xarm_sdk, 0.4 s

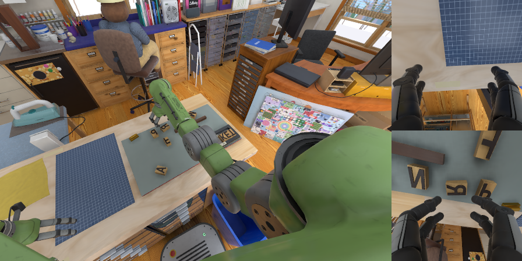R 706 -108 78, 24 9 -97, -34 94 0, 57, tips 18 -36 147, 18 36 147, -18 35 146, -18 -35 146. L 342 404 89, 0 0 -100, 0 -100 0, 126, tips 18 74 147, 18 -74 147, -18 -74 147, -18 74 147. Base. Head -26 51. Camera 102 -32 703, 56 -27 -78, -44 -90 0
right.set_servo_cartesian([706.2, -108.1, 78.0, -179.9, 14.8, -160.0])
right.set_gripper_position(382)
right.move_thumb(18.3, -36.4, 147.1)
right.move_index(18.4, 36.2, 146.8)
right.move_middle(-18.4, 35.5, 146.3)
right.move_ring(-18.4, -35.5, 146.5)
left.set_servo_cartesian([342.1, 404.0, 89.2, 180.0, 0.1, 0.0])
left.set_gripper_position(850)
left.move_thumb(18.4, 74.0, 146.6)
left.move_index(18.4, -74.1, 146.5)
left.move_middle(-18.4, -74.1, 146.5)
left.move_ring(-18.4, 74.1, 146.5)
base.move(0.0, 0.0, 0.0)
head.move(-25.9, 51.4)

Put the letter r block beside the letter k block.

right.set_servo_cartesian([705.4, -109.1, 47.5, -179.9, 14.8, -160.0])
right.set_gripper_position(394)
right.move_thumb(18.3, -36.9, 147.0)
right.move_index(18.4, 36.7, 146.7)
right.move_middle(-18.4, 37.5, 146.3)
right.move_ring(-18.4, -37.4, 146.5)
left.set_servo_cartesian([342.3, 404.0, 89.1, 180.0, 0.1, 0.0])
